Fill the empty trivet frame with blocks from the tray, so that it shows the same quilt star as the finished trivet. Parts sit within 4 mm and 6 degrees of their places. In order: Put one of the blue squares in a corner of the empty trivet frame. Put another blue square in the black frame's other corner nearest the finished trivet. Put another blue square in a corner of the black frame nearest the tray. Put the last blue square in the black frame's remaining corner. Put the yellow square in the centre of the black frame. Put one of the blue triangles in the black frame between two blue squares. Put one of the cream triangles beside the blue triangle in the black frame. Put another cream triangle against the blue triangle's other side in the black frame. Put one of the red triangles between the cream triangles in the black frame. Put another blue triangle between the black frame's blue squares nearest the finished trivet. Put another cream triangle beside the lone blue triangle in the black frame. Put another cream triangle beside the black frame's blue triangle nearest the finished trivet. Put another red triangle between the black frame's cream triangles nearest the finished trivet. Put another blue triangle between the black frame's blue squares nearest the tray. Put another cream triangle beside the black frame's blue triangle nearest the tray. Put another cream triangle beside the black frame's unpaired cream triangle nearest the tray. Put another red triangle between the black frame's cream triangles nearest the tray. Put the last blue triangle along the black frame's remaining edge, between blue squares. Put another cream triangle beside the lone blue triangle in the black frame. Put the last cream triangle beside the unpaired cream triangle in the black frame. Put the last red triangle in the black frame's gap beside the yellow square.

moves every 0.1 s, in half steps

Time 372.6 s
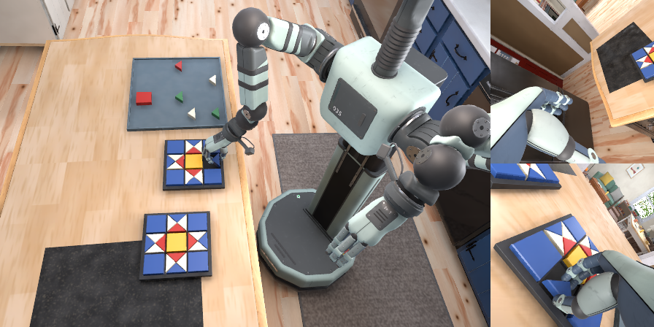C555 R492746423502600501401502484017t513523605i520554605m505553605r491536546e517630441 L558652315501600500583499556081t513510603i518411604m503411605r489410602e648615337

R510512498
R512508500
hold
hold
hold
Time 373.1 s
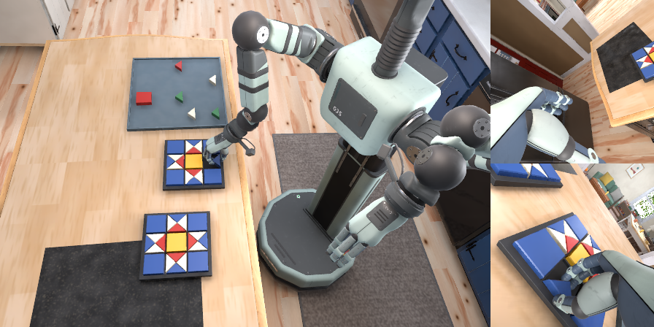C555 R493747424502600501401502484017t513524605i520554605m505554606r491536546e517632440 L558651315501600500583499556081t513510603i518411604m503411605r489410602e648615337

Rt500504499i499497499m500498499
Rt500499500i500499500m500499500
Ri500501500m500501500
hold
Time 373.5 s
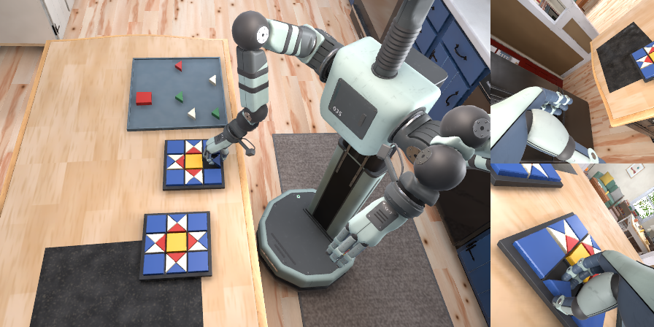C555 R493747424502600501401502484020t513522605i520555606m505555606r491536546e517632440 L558652315501600500583499556081t513510603i518411604m503411605r489410602e648615337

Rt500499500i500501500m500501500
Ri500501500m500501500
Rt500495500i500505500m500506500
Rt500495500i500506500m500507499r500499504
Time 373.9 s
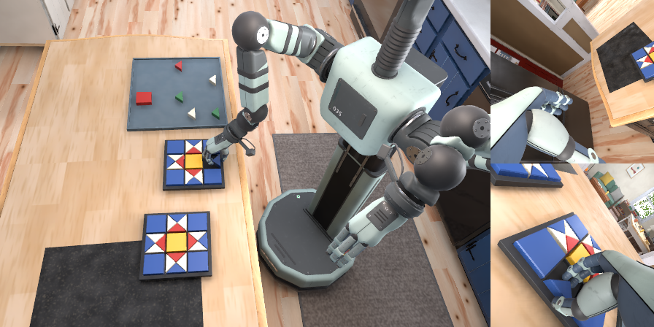C555 R493747424502600501401502484026t513520605i520558606m505559606r491536547e517632440 L558652315501600500583499556081t513510603i518411604m503411605r489410602e648615337

Rt500497500m500505499
Ri500502500m500501500r500499504
Rr500499504
Rr501499504
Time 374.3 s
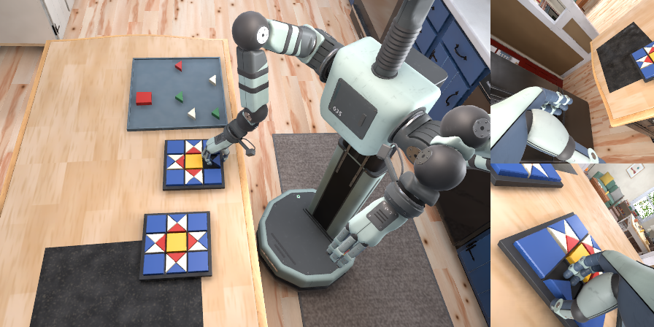C555 R493747424502600501401502484031t513518605i520561606m505561606r491535552e517632440 L558651315501600500583499556081t513510603i518411604m503411605r489410602e648615337

R506498498r501499504
R506494498
R506488500
R506482500
